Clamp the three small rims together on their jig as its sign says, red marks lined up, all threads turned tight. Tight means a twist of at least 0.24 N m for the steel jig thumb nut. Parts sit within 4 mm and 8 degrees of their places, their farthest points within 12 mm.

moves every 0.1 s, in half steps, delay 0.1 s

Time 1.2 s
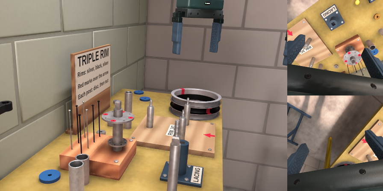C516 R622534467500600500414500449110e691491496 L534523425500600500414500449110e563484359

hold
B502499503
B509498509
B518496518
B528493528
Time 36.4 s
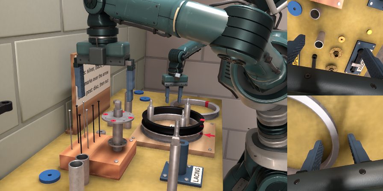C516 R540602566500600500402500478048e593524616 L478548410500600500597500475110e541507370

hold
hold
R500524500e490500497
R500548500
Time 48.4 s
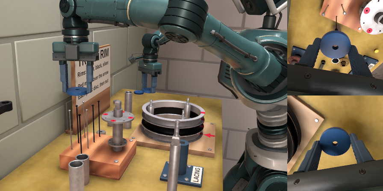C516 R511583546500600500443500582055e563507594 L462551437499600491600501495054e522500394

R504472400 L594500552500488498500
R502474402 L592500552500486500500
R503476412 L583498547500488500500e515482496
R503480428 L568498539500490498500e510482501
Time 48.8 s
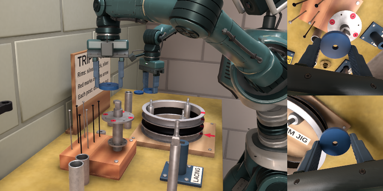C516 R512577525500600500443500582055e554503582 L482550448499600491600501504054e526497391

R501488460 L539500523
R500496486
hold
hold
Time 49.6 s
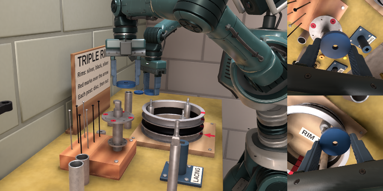C516 R512576512500600500443500582055e550502574 L489550452501600491600500507054e527496391

R500514482500502502500
hold
hold
hold
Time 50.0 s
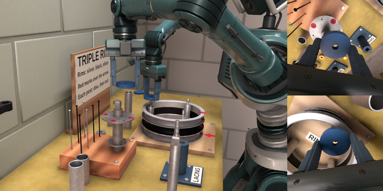C516 R512579507500600500444500583055e547503570 L489550452501600491600500507054e527496391

R500502502
R500506502
R500510500
R500510500
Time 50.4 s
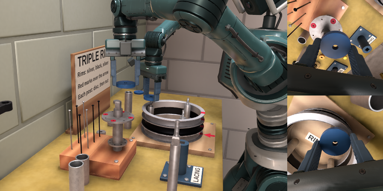C516 R512580507499600500444500583055e547503571 L489551452501600491600500507054e527496391

R500510500
R500512500e499500496
R500514500e499500496
R500510500
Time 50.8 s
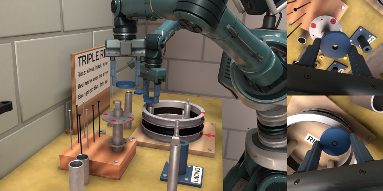C516 R512582507500600500444500583055e547503570 L489551452501600491600500507054e527496391

R500510500
R500510500
R500510500
R500510500
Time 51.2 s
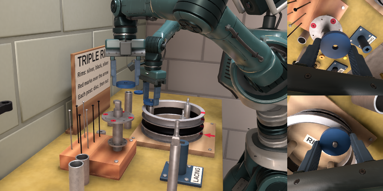C516 R512584507500600500444500583055e546504570 L489551452501600491600500507054e527496391

R500512500
R500512500
R500508500
hold
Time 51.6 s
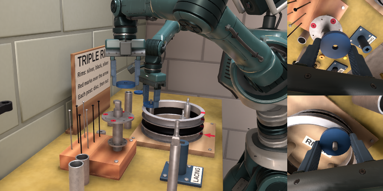C516 R512587507500600500444500583055e546506570 L489551452501600491600500507054e527496391

hold
R500500500500498498524
hold
R500500498500500500500
hold
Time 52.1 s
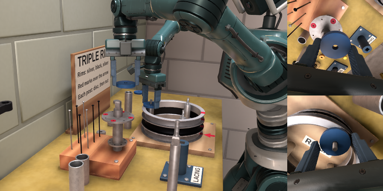C516 R512587507500600500443500582071e546506570 L489551452501600491600500507054e527496391

R500498500
hold
hold
hold
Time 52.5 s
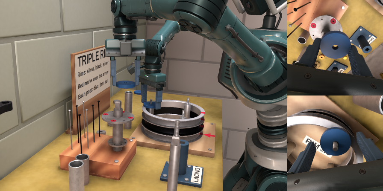C516 R512586507500600500443500582079e546506570 L489551452501600491600500507054e527496391

R500494500
R500468500
R499438506 L506502503
R498428536502494498500 L529510514500496500500
R495440570502486496500 L553518529500492502500
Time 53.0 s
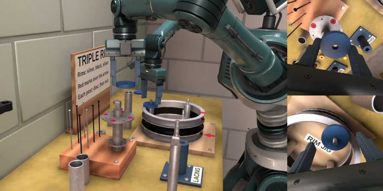C516 R512578508500600500443500582079e549501572 L490551452501600491600500507054e527496391

R492470598505482495500 L573526543498490502500
R490496610505480493500 L585532549498490500500
R490516614507478493500e532516554 L591536550500488498500e497480526
R490524612507478493500e530516550 L591536550500488500500
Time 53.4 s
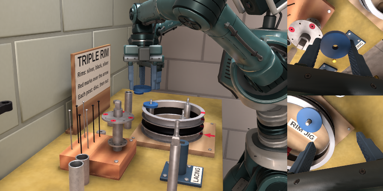C516 R510573529504600503432500574079e556503585 L506557461501600491599501514054e527493394

R492526612507480495500e529520546 L589540549500488500500
R492528612507480495500e529522544 L585546547500488500500
R490530612507480495500 L568552537500490500500
R490528610507478495500 L547552526500492500500
